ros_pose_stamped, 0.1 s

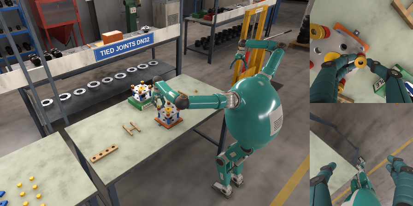R 367 -412 221, 0 0 -100, -66 -75 1, 121, tips 0 -70 145, 12 68 146, -12 68 147. L 488 483 140, 0 0 -100, 83 56 0, 19, tips 0 19 145, 12 -18 146, -12 -17 146. Base. Camera -565 1326 1111, 65 -50 -57, -63 -77 -5
right_pose: {position: {x: 0.3668, y: -0.4119, z: 0.2206}, orientation: {x: 0.936, y: -0.352, z: -0.002, w: 0.002}}
right_gripper: {position: 0.1208}
right_thumb: {thumb_x: 0.0000, thumb_y: -0.0698, thumb_z: 0.1451}
right_index: {index_x: 0.0115, index_y: 0.0685, index_z: 0.1464}
right_middle: {middle_x: -0.0115, middle_y: 0.0679, middle_z: 0.1465}
left_pose: {position: {x: 0.4885, y: 0.4830, z: 0.1404}, orientation: {x: 0.468, y: 0.884, z: 0.000, w: 0.003}}
left_gripper: {position: 0.0193}
left_thumb: {thumb_x: 0.0000, thumb_y: 0.0185, thumb_z: 0.1445}
left_index: {index_x: 0.0115, index_y: -0.0184, index_z: 0.1456}
left_middle: {middle_x: -0.0115, middle_y: -0.0175, middle_z: 0.1459}
base: {forward: 0.0000, left: 0.0000, turn_left: 0.000}

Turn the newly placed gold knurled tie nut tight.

right_pose: {position: {x: 0.3665, y: -0.4119, z: 0.2207}, orientation: {x: 0.936, y: -0.352, z: -0.001, w: 0.002}}
right_gripper: {position: 0.1204}
right_thumb: {thumb_x: 0.0000, thumb_y: -0.0694, thumb_z: 0.1452}
right_index: {index_x: 0.0115, index_y: 0.0677, index_z: 0.1466}
right_middle: {middle_x: -0.0115, middle_y: 0.0676, middle_z: 0.1466}
left_pose: {position: {x: 0.4880, y: 0.4829, z: 0.1404}, orientation: {x: 0.674, y: 0.739, z: 0.001, w: 0.004}}
left_gripper: {position: 0.0043}
left_thumb: {thumb_x: 0.0000, thumb_y: -0.0011, thumb_z: 0.1359}
left_index: {index_x: 0.0115, index_y: -0.0040, index_z: 0.1407}
left_middle: {middle_x: -0.0115, middle_y: -0.0017, middle_z: 0.1400}
